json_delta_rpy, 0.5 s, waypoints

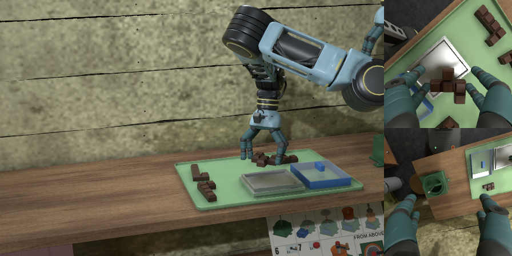R 485 50 343, 0 0 -100, 0 100 0, 112, tips 19 -66 131, 19 66 131, -19 66 131, -19 -66 131. L 366 419 83, -19 11 -98, 44 90 1, 83, tips 19 50 131, 19 -49 131, -19 -42 131, -19 42 131. Base. Camera -886 570 535, 96 3 -28, 2 -100 -4

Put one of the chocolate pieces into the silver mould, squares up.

{"right": {"position": {"x": -0.2, "y": -0.3, "z": 0.0}, "thumb": {"thumb_x": 0.0, "thumb_y": 0.1, "thumb_z": 0.0}, "ring": {"ring_x": 0.0, "ring_y": 0.1, "ring_z": 0.0}}, "left": {"position": {"x": -44.0, "y": -25.9, "z": -14.1}, "rotation": {"roll": -0.2, "pitch": -0.1, "yaw": 39.9}, "thumb": {"thumb_x": 0.0, "thumb_y": 0.2, "thumb_z": 0.0}, "index": {"index_x": 0.0, "index_y": -0.1, "index_z": 0.0}, "middle": {"middle_x": 0.0, "middle_y": 12.6, "middle_z": -1.1}, "ring": {"ring_x": 0.0, "ring_y": -12.6, "ring_z": -1.0}}}
